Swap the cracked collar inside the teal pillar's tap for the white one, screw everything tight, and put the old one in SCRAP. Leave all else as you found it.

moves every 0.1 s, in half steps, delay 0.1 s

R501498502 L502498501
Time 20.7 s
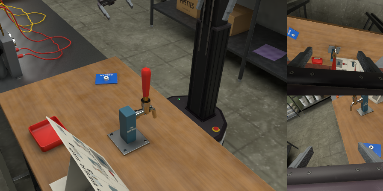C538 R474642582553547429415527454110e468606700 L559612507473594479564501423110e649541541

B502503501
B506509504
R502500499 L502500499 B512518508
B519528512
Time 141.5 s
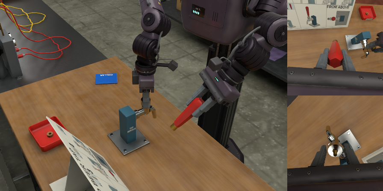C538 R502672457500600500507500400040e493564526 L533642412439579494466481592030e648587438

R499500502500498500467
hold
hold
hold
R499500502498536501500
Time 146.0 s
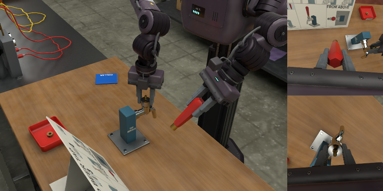C538 R502672457500600500594500466031e483579526 L533642412439579494466481592030e648587438

R499498502500516500500
hold
hold
hold
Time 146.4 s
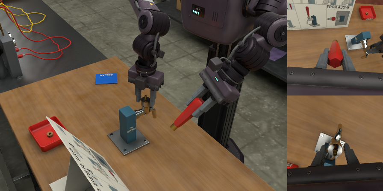C538 R502672457500600500588500453042e482581526 L533642412439579494466481592030e648587438

hold
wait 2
R501500504500454500500
R501500504500408500500e515476496
R501498504500392500500
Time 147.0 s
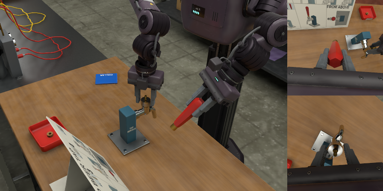C538 R502672457500600500597500476042e482580526 L533642412439579494466481592030e648587438

R501498504500392500500
R501498504500392500500e520474497
R499498502500392500500
R501498502500392500500e526472497
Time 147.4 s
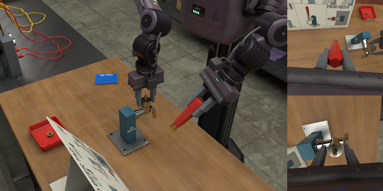C538 R502672457500600500583500556042e486573526 L533642412439579494466481592030e648587438

R501498504499392498500
R501498504500392500500
R499498504498392501500e515486496
R499498504500392500500e505498496
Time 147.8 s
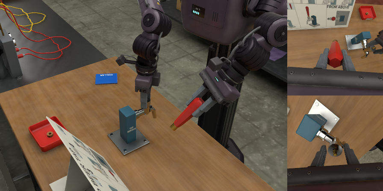C538 R502672457500600500514500599042e491567526 L533642412439579494466481592030e648587438

R499498502500392500500e501506496
R501500502500392500500e501506496
R501500504500392500500e501506496
R501498504500392500500e503504497
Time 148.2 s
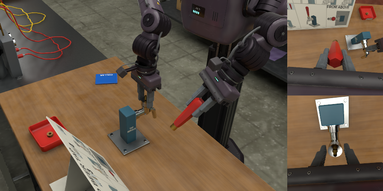C538 R502672457500600500436500576042e491566525 L533642412439579494466481592030e648587438

R501498504499392498500e505502496
R501498504500392500500e503504495
R499498502500392500500e501506496
R499498502500392500500e503504495
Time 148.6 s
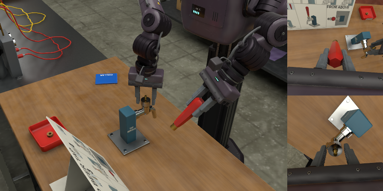C538 R502672457500600501400500504042e491566525 L533642412439579494466481592030e648587438

R499500504500390500500e505500496
R501498504500390500500e503502497
R501498502500392500500e503504497
R501498502499394498500e503504495
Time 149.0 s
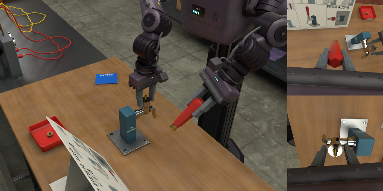C538 R502672457500600501431500428042e492566525 L533642412439579494466481592030e648587438

R499498504500396500460e499506496
R499500504500414500460
R501500504500438500460
R501498502500468500500
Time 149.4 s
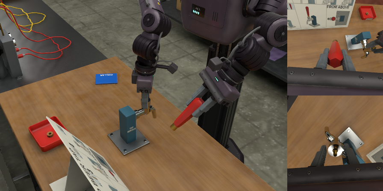C538 R501672457500600500495500400042e492566525 L533642412439579494466481592030e648587438

hold
R499498504500500500467
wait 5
R499498504
hold
hold
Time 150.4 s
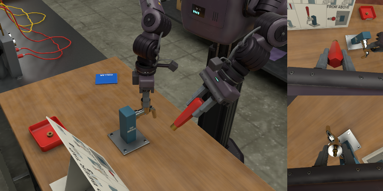C538 R502672457500600500504500400031e493565525 L533642412439579494466481592030e648587438

R499498504500534500500
R499498504500572500500
R499498504500592500500
R499498504500604500500
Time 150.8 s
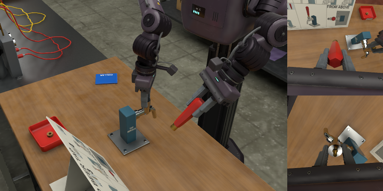C538 R502672457500600501468500405031e491567525 L533642412439579494466481592030e648587438

R499498504500608500500
R499498504498608501500
R499498504498608501500
R499498504500608500500
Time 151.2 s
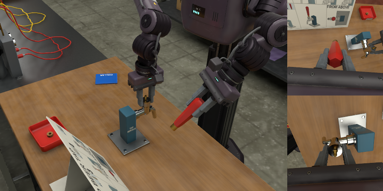C538 R502672457500600500409500460031e486573526 L533642412439579494466481592030e648587438

R499498504500608500500
R499498504500608500500e495518497
R499498504500608500500e501510496
R499498504500608500500e503506495
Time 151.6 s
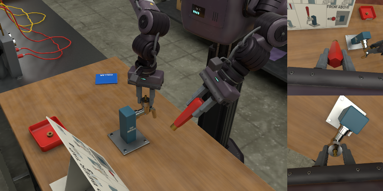C538 R502672457500600500409500541031e482579526 L533642412439579494466481592030e648587438

R499498504500608500500e503506495
R499498504500608500500e505502495
R499498504500608500500e505498496
R499498504500608500500e507500494
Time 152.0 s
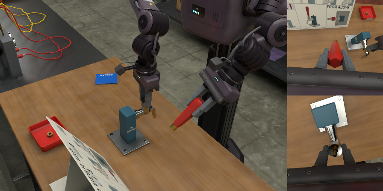C538 R502672457500600500469500595031e482580526 L533642412439579494466481592030e648587438

R499498504500608500500e505502495
R499498504500608500500e507500494
R499498504500608500500e505504495
R499498504500608500500e505504495
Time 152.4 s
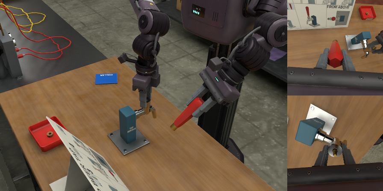C538 R502672457500600500550500587031e482579526 L533642412439579494466481592030e648587438

R499498504500608500500e505504495
R499498504500608500500e505502495
R499498504500608500500e507498494
R499498504500606500500e505504495
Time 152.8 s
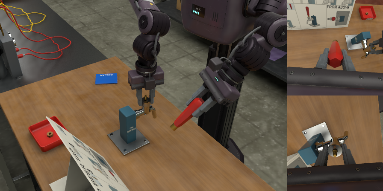C538 R502672457500600500598500521031e482580526 L533642412439579494466481592030e648587438

R499498504500598500500e505504495
R499498504500582500511e505504495
R499498504500546500500
R499498504500516500500
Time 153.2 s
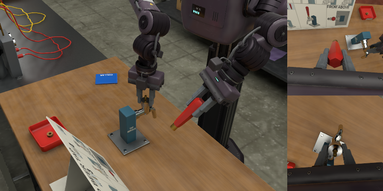C538 R502672457500600500590500456031e482580526 L533642412439579494466481592030e648587438

hold
hold
hold
hold
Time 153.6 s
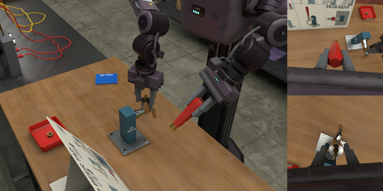C538 R501672457500600500588500453042e482581526 L533642412439579494466481592030e648587438

hold
hold
hold
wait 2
R503498503500452500500
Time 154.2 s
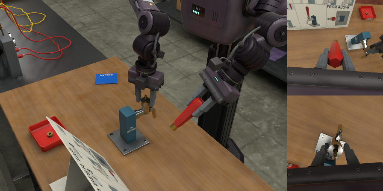C538 R502672457500600500588500453042e482581526 L533642412439579494466481592030e648587438

R503498503500406500500e517476495
R501498502500392500500
R499498502500392500500
R501498504500392500500e520472497
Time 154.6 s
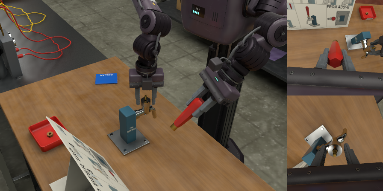C538 R502672457500600500598500518042e484576526 L533642412439579494466481592030e648587438

R501498504500392500500
R501498504500392500500
R499500504500392500500e526474497
R499500504500392500500
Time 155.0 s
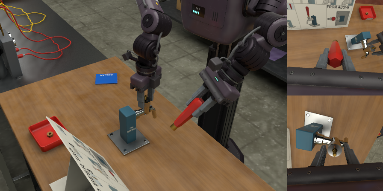C538 R502672457500600500552500585042e488570526 L533642412439579494466481592030e648587438

R501498502500394500500e513490496
R501498502499394498500e503500497
R499498504499392498500e499504498
R499498504500390500500e499508496
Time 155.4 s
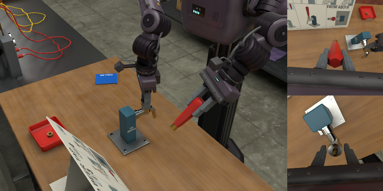C538 R502672457501600500472500596042e491566525 L533642412439579494466481592030e648587438

R501498504498392501500e501506496
R501498502498392501500e505500496
R499498504500392500500e505504495
R501498504500392500500e503506495
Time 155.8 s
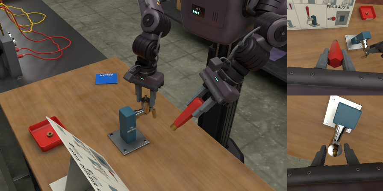C538 R502672457500600500410500543042e491566526 L533642412439579494466481592030e648587438

R501500502500392500500e503506495
R499498502500392500500e501506496
R499498504500392500500e501504496
R501498504500392500500e505500496
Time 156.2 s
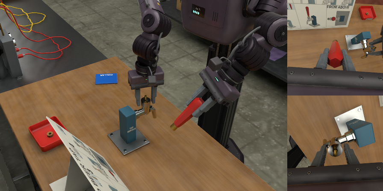C538 R502672457500600501407500463042e491567525 L533642412439579494466481592030e648587438

R501500504500392500500e505504495
R501500504500390500500e503504495
R499498502500396500460e501506496
R499498502500414500460
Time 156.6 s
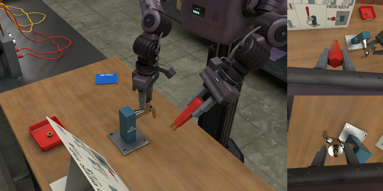C538 R502672457500600500466500406042e492566525 L533642412439579494466481592030e648587438

R501498504499438498460
R501498504500468500463
R501498504500490500500
hold
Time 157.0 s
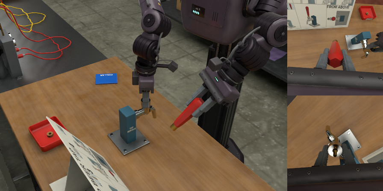C538 R502672457500600500504500400032e493565525 L533642412439579494466481592030e648587438

hold
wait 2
R501498504500526500500
R501498504500556500500
R501498504500582500500
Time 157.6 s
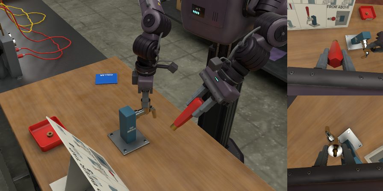C538 R502672457500600500490500400032e492565525 L533642412439579494466481592030e648587438

R501498504500600500500
R501498504500608500500
R501498504500608500500
R501498504498608501500
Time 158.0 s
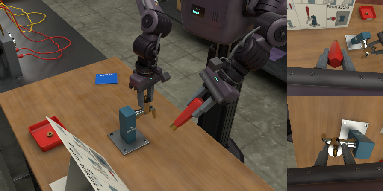C538 R502672457500600501424500435032e488571525 L533642412439579494466481592030e648587438

R501498504498608501500
R501498504498608501500
R501498504500608500500
R501498504500608500500e499514496
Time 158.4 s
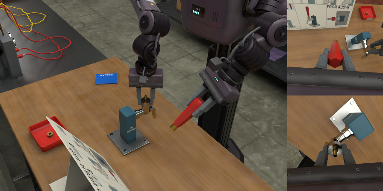C538 R502672457500600500401500513032e483578526 L533642412439579494466481592030e648587438

R501498504498608501500e501504498
R501498504498608501500e501502498
R501498504500610500500e505502495
R501498504500610500500e503502497
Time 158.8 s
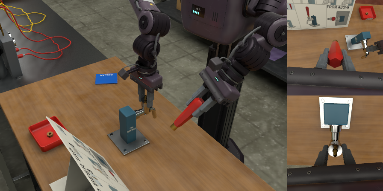C538 R502672457500600500443500582032e482580526 L533642412439579494466481592030e648587438

R501498504500608500500e503502497
R501498504500608500500e503502497
R499498504500604500500e501504498
R499498504500588500500e503502497
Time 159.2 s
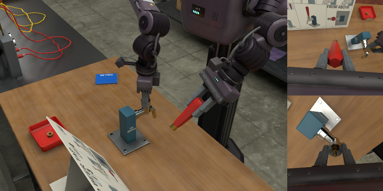C538 R502673457500600500523500597032e482580526 L533642412439579494466481592030e648587438

R499498504498570501500e503500497
R499498504498560501500
R499498504500552500500e505504495
R499498504500532500500
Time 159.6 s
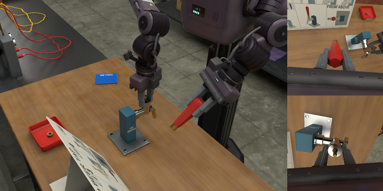C538 R502673457500600500569500572032e482581526 L533642412439579494466481592030e648587438

hold
hold
R501498504500512500500
R501498504500522500500
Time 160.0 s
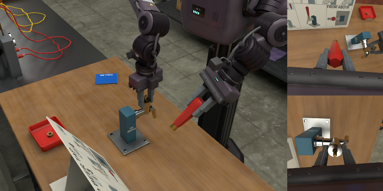C538 R502673457500600500576500565032e482580526 L533642412439579494466481592030e648587438

R501498504500526500500e505498496
R499498504500528500500e509490495
R499498504500528500500
R499498504500526500500
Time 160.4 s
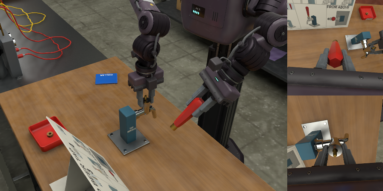C538 R502673457500600500588500548032e482580526 L533642412439579494466481592030e648587438

R499498504500520500500
R499498504500514500500
R501498504500510500500
R501498504500510500500
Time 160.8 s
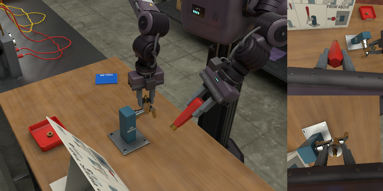C538 R502673457500600500593500536032e482581526 L533642412439579494466481592030e648587438

R501498504500500500500
hold
hold
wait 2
R501498504500510500500e507496496
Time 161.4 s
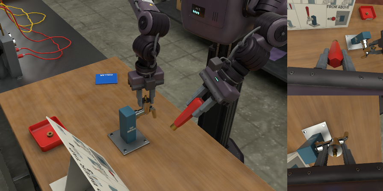C538 R502673457500600500594500535032e482581526 L533642412439579494466481592030e648587438

R501498504498522501500e508488498
R501498504498528501500
R501498504500500500500
hold
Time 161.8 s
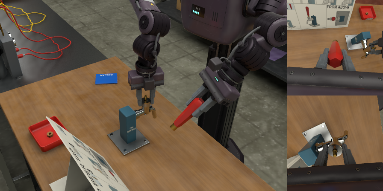C538 R502673457500600499597500524032e482579526 L533642412439579494466481592030e648587438

hold
hold
hold
R501498504500498500520
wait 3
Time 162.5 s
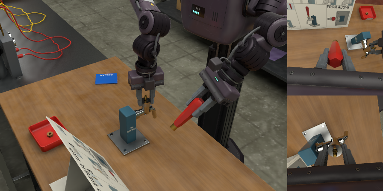C538 R502673457500600500596500529032e483579526 L533642412439579494466481592030e648587438

hold
hold
hold
R499480502
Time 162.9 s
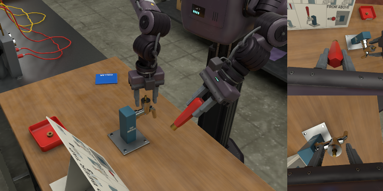C538 R502672457500600500596500529052e483579526 L533642412439579494466481592030e648587438

R499452502
R496430507496500501500e509452516 L492496517500500494500
R487422514494500500500e502444529 L478494539500500485500
R462432529485502500500e469458559 L459490561502500477500
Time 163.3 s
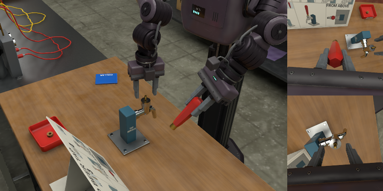C538 R501661457499600498596501529052e483573528 L532642414442581494465482592030e646586437

R432452548475500501500 L445488578504500468500
R411468562467500501500 L437486588502500464500
R406472566463500502500 L436486592502500464500e357424509
R409472567464500504500 L442486591504500463500e353434524
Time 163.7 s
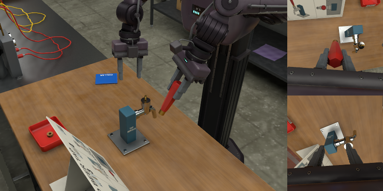C538 R485651468499598478596508528052e470567550 L519640431463593496462489592030e624571434

R411472566462500504500 L446484588504500463500e349446540
R414474563463500502500 L448488583503500466500e355462553
R412474564463500502500 L451490578502502470500e368464570
R422476555469500502500 L463496560502502477500e400472567
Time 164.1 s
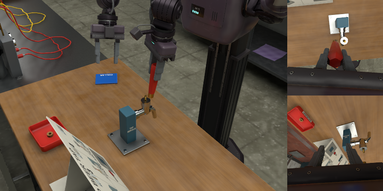C538 R465646482497587451595517525052e460574585 L507637450490599499460497591030e592558442

R443480543478500502500 L477506537502500485500e433492544
R471488523486500502500 L492518515502500493500
R493496504 L502526499
L505522496
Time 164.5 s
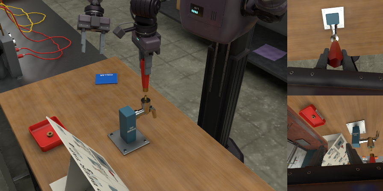C538 R454642490496578438595522522052e462584607 L501640457500600500460500592030e577555452

hold
hold
hold
hold
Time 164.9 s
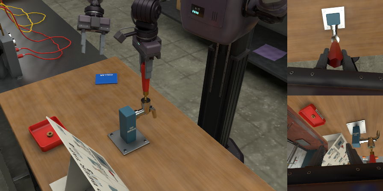C538 R454642489496579438595522522052e462584607 L501642457500600500460500592030e576557451

hold
hold
R505496495 L507500496
R507496496 L507500496
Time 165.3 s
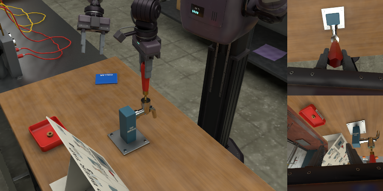C538 R454642489496579438595522521052e462584607 L501642457500600500460500592030e576557451

R506498498
hold
hold
L502500501
L502502501
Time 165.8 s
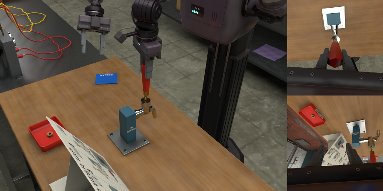C538 R454642489496579438595522521052e461584607 L502642457500600500460500592030e576557451

L501506502
L502508499
L502506499
L504506501
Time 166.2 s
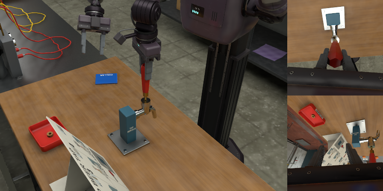C538 R454642489496579438595522521052e461584607 L501644457500600500460500592030e576558450

L504508501
L504508501
L504506501
L504506499
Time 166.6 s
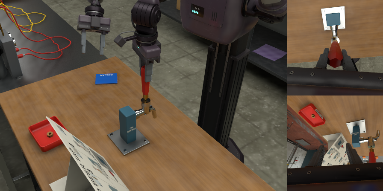C538 R454642489496579438595522521052e461584607 L502646457500600500460500592030e576559450

L502506499
hold
hold
hold
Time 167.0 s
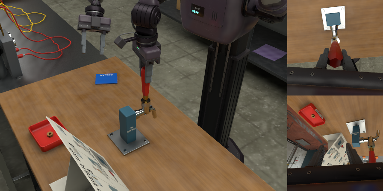C538 R454642489496578438595522521052e461584607 L502646457500600500460500592030e575559450

L504504499500534500500
L504504499500572500500e496484516
L504504501498592501500
L504504501498604501500
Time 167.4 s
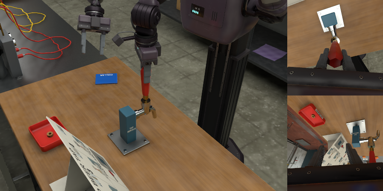C538 R454642489496579438595522521052e461584607 L501646457500600501485499599030e575557451

L504504499500610500500e496478524
L504504499500610500500
L504504499498610501500
L504504499498610501500e496490516
